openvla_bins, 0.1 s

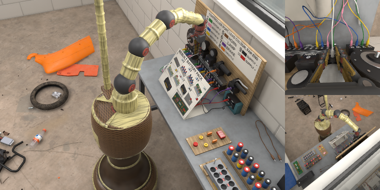R 415 -320 2117, 9 66 74, -38 -67 64, 23. Base. Camera 1483, 1 -69 -72

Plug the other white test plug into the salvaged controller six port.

121 123 120 129 125 126 44 128 128 128
